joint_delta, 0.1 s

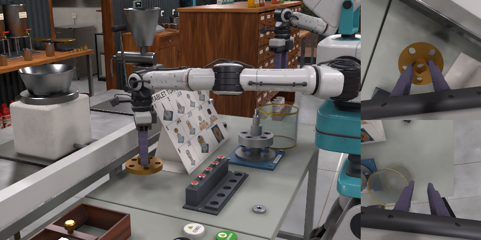R joints 119 73 -95 117 -72 105 -119, 361 -334 247, 0 0 -100, -26 -97 0, 35. L joints 93 31 -106 42 102 -83 46, 624 354 86, 0 1 -100, 59 -80 0, 40. Torso joints 344. Base. Camera -76 1468 614, 43 -85 -29, -89 -45 -2

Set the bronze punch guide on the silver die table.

R502503501502501502500500 L554538500588499465512460 T499
